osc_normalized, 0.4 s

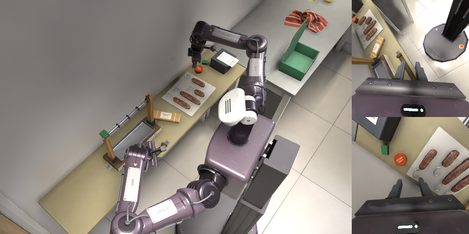R 504 -532 934, 13 -11 -98, -52 84 -17, 45. L 354 83 954, -11 -56 -82, -62 68 -38, 26. Base. Camera -26 623 2230, 27 -49 -83, -86 -51 2

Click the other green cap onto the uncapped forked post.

[-0.037, -0.538, -0.231, -0.086, 0.012, -0.205, 0.19, 0.000, 0.000, 0.000, 0.000, 0.000, 0.000, 0.52, 0.000, 0.000, 0.000]
